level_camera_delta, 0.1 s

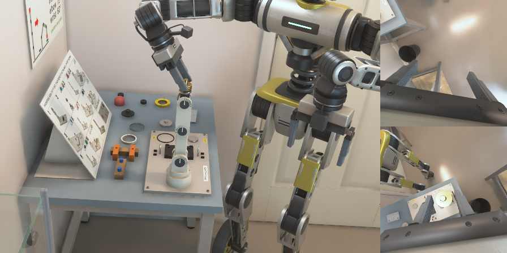R 30 575 1201, 53 84 -10, -19 0 -98, 47. L 335 583 905, 0 100 0, 84 0 -55, 110. Base. Camera 936, 4 51 86, 100 -8 0

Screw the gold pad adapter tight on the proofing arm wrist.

R500501499502500509500 L500500500 B500500500
